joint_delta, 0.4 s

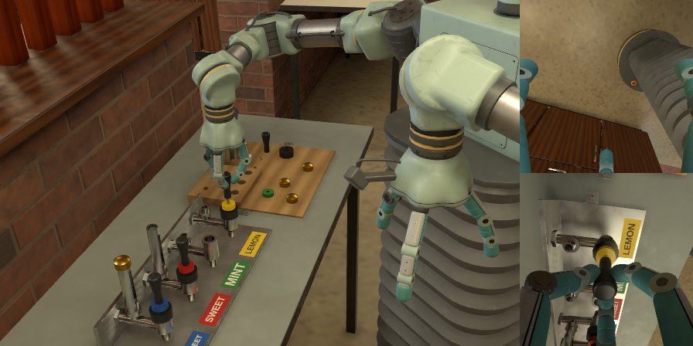R joints 59 71 -63 117 -138 113 79, 397 -384 164, 0 -1 -100, -30 95 -1, 14, tips 0 -16 145, 12 7 146, -14 8 145. L joints 102 48 -79 121 -119 129 -61, 399 214 354, 0 0 -100, 0 -100 0, 142, tips 0 82 147, 71 -41 147, -71 -41 147. Torso joints 460. Base. Camera 862 665 849, -40 -76 -51, -87 50 -6

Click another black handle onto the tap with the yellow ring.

R478499501495499472509501t500524486i471482475m530483477 B500500500
